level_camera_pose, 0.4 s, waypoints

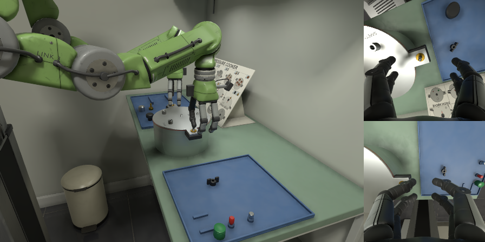R 63 298 627, -1 100 0, 31 0 -95, 32, tips 18 -24 146, 18 24 146, -18 23 147, -18 -24 146. L -30 312 953, 0 100 0, 3 0 100, 116, tips 19 65 147, 18 -68 147, -18 -68 147, -18 68 147. Base. Camera 465, 0 41 91, 100 1 0
R516574407499600500531500405032t500500500i500500500m500500500r500500500 L493578488500600500503500600116t500500500i500500500m500500500r500500500 B500500500

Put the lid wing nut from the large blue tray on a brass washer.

R516574407500600500531500405032i500500501m500501500r500500501 L488579510500600499538501592091t500490499i500517500m500517500r500482500
